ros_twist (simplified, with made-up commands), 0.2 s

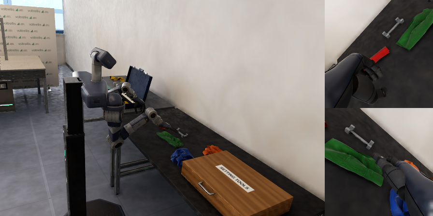R 505 -65 939, 7 1 -100, 100 6 7, 33, tips 66 96 79, 26 138 102, 4 150 105, -17 144 99, -40 123 85. L 433 265 1003, 0 0 -100, -99 15 0, 24, tips 15 -27 124, 21 -66 125, 4 -66 125, -13 -67 122, -27 -69 109. Base. Camera -312 -1577 1799, 43 83 -35, 90 -43 8

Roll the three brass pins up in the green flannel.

right_twist: {linear: {x: 0.000, y: 0.000, z: 0.000}, angular: {x: 0.00, y: 0.00, z: 0.00}}
right_gripper: {position: 0.077}
right_thumb: {thumb_x: -0.160, thumb_y: -0.312, thumb_z: 0.153}
right_index: {index_x: -0.015, index_y: -0.106, index_z: 0.066}
right_middle: {middle_x: 0.000, middle_y: -0.145, middle_z: 0.060}
right_ring: {ring_x: 0.016, ring_y: -0.115, ring_z: 0.075}
right_little: {little_x: 0.031, little_y: -0.049, little_z: 0.050}
left_twist: {linear: {x: 0.000, y: 0.000, z: 0.000}, angular: {x: 0.00, y: 0.00, z: 0.00}}
left_gripper: {position: 0.025}
left_thumb: {thumb_x: 0.000, thumb_y: 0.000, thumb_z: 0.000}
left_index: {index_x: 0.000, index_y: 0.000, index_z: 0.000}
left_middle: {middle_x: 0.000, middle_y: 0.000, middle_z: 0.000}
left_ring: {ring_x: 0.000, ring_y: 0.000, ring_z: 0.000}
left_little: {little_x: 0.000, little_y: 0.000, little_z: 0.000}
cmd_vel: {linear: {x: 0.000, y: 0.000}, angular: {z: 0.00}}
